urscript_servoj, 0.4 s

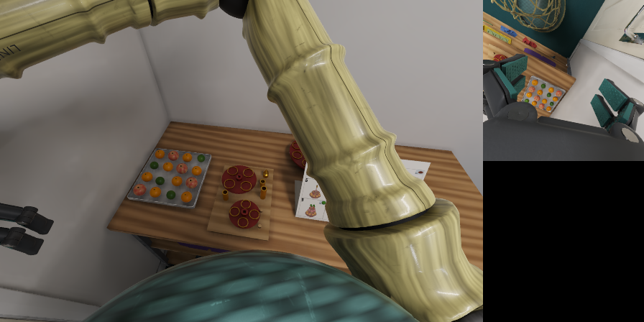R joints 119 -9 98 111 116 84 -51, 315 321 497, 4 -1 -100, 16 99 0, 112. Torso joints 772. Base. Head -13 50. Camera 126 -17 817, 63 -14 -76, -22 -98 0
servoj([2.0806, -0.1486, 1.7043, 1.9322, 2.0321, 1.4711, -0.8913])
rq_move(0)
set_torso([0.772])
set_base([0.000, 0.000, 0.0000])
set_head([-0.2198, 0.8671])

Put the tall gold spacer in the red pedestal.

servoj([2.0646, -0.1014, 1.6514, 1.9649, 1.9538, 1.4857, -0.6709])
set_torso([0.773])
set_base([0.000, 0.000, 0.0004])
